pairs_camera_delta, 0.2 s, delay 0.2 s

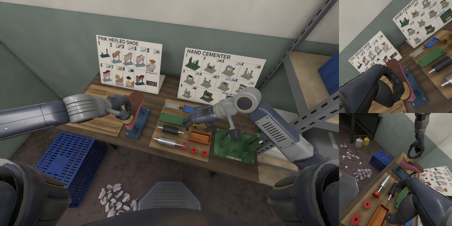R 119 69 584, 0 55 84, -98 -15 10, 65, tips 15 7 124, 24 86 125, 6 87 125, -10 40 66, -21 39 59. L -193 4 596, 1 52 86, -25 83 -50, 21, tips 13 -29 123, 23 -63 125, 7 -67 125, -10 -43 56, -22 -41 51. Base. Head 0 57. Camera 698, 0 -55 -84

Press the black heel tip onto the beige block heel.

R: position x=+0 y=-1 z=+1 grip=+1 thumb thumb_x=+0 thumb_y=+0 thumb_z=+0 index index_x=+0 index_y=+0 index_z=+0 middle middle_x=+0 middle_y=+0 middle_z=+0 ring ring_x=+0 ring_y=+0 ring_z=+0 little little_x=+0 little_y=+0 little_z=+0 | L: position x=-2 y=+1 z=+3 rotation rx=-0.5 ry=-0.1 rz=-0.2 grip=-14 thumb thumb_x=+2 thumb_y=-7 thumb_z=-2 index index_x=+0 index_y=+1 index_z=-1 middle middle_x=+0 middle_y=+3 middle_z=-1 ring ring_x=+0 ring_y=+0 ring_z=+0 little little_x=+0 little_y=+0 little_z=+0 | base forward=+0 left=+0 turn_left=+0.0
